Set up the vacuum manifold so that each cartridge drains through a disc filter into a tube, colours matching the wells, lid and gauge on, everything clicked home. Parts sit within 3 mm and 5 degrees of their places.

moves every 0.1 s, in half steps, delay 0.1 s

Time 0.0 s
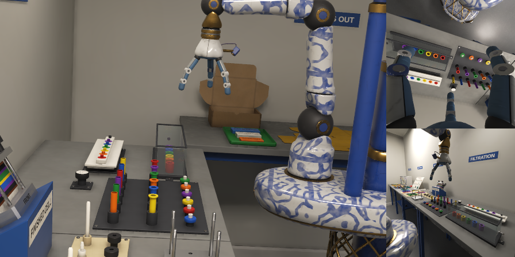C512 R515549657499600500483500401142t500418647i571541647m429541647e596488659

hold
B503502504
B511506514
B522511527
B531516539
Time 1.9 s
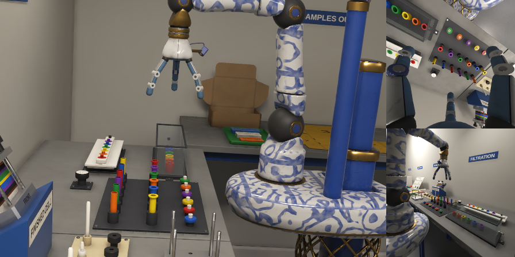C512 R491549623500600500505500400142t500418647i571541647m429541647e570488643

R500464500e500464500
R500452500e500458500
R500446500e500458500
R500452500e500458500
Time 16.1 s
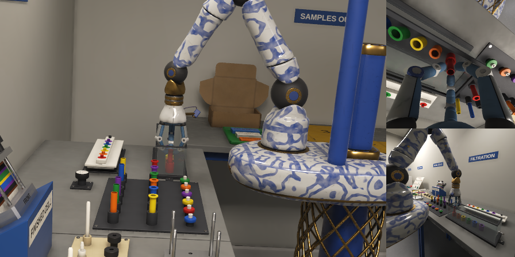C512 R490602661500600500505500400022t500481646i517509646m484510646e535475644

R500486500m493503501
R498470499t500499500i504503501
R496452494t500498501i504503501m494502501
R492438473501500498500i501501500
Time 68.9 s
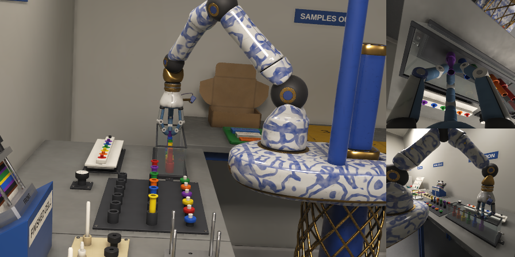C512 R486601716500600500505500400010t500488645i512507646m489507646e522487665

R500510500
hold
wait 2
Rt500506497i493496496m508496496
Rt500499500i499500500m501500500
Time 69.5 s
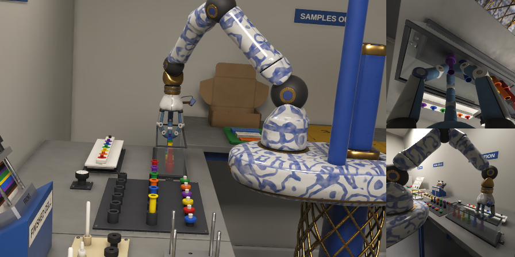C512 R486602716500600500505500400010t500488645i512507646m489507646e521488665

Ri501500500m499500500
Rt500499500i501501500m499501500
Rt500499500i502501500m498501500
Rt500498500i502501500m498501500
Rt500497500i503502500m497501500
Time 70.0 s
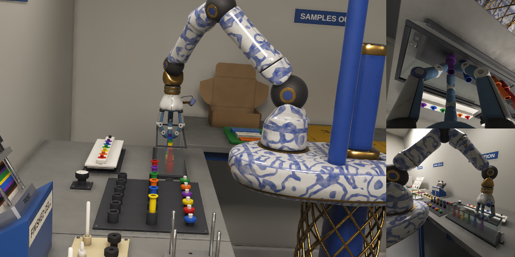C512 R486602716500600500505500400016t500485646i514509646m486508646e521488665

Rt500497500m497501500
Rt500497500i502501500m497501500
Rt500497500m498501500
Ri501500500
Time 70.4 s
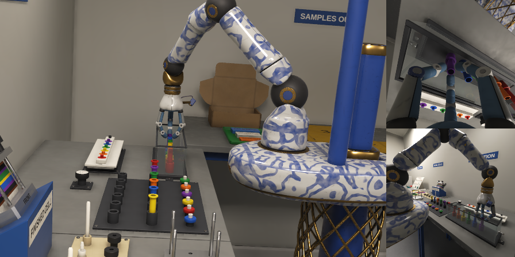C512 R486602716500600500505500400022t500481646i517510646m484509646e521488665

hold
Rm498501500
Rm497502501
hold
R500496500t500498501i503501501m495503502
R500492500i504501501
R500480500i503501501m495502501
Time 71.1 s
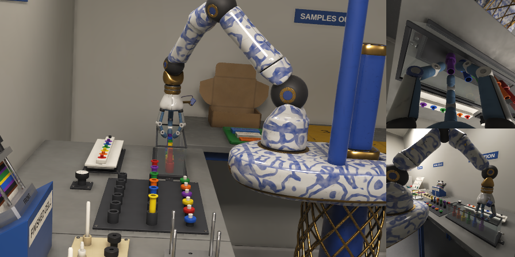C512 R486601716500600500505500400027t500479647i518510647m482511647e522487665

R500466500500502500500i502501500e509488484
R494454498500512500500t500495500i504503500m495502500
R483450493500524500500t500490500i508505500m493504500
R472458488500532500500t500485500i513507500m489506499
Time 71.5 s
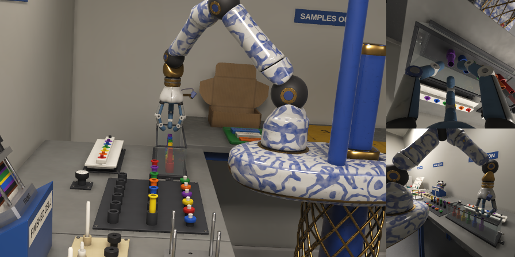C512 R485592715500600500496500400037t500474647i523513647m476514647e524485661

R459470483500536500500t500483500i515509500m486508499
R450484479501538498500t500482500i516509500m484509500
R446494479501536498500t500482500i516510500m484510500
R446500479500536500500t500482500i517510500m484510500
